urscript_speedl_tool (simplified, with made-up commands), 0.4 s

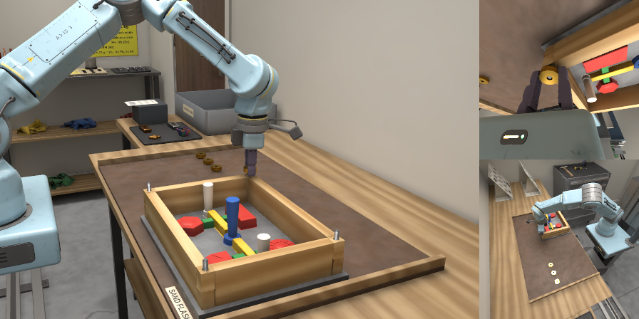R 28 344 957, -1 100 1, 15 1 -99, 27. Base. Camera 445, 0 32 95, 100 -1 0

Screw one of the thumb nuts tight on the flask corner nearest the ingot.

speedl(in_tool([0.026, -0.004, -0.002, -0.01, 0.00, -1.76]), a=5)
rq_move(104)
set_base([0.000, 0.000, 0.000])
